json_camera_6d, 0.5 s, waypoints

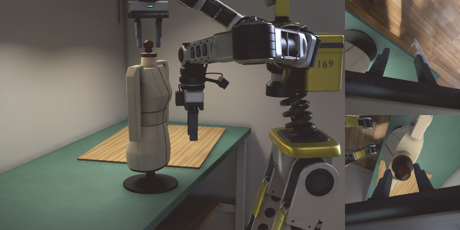R -70 -209 1459, 1 98 20, -96 6 -27, 44. L 53 49 1328, 1 98 21, 5 20 -98, 52. Base. Camera 524, 0 -98 -20
{"right": {"position": [-0.070, -0.209, 1.459], "rotation": [0.281, 0.194, -0.940, -0.960, 0.062, -0.274], "gripper": 0.044}, "left": {"position": [0.053, 0.049, 1.328], "rotation": [0.999, -0.017, 0.045, 0.048, 0.205, -0.978], "gripper": 0.052}, "base": [0.000, 0.000, 0.000]}

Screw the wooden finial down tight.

{"right": {"position": [-0.069, -0.208, 1.459], "rotation": [0.992, 0.021, -0.123, -0.125, 0.203, -0.971], "gripper": 0.044}, "left": {"position": [0.053, 0.049, 1.328], "rotation": [0.999, -0.017, 0.045, 0.048, 0.205, -0.978], "gripper": 0.052}, "base": [0.000, 0.000, 0.000]}
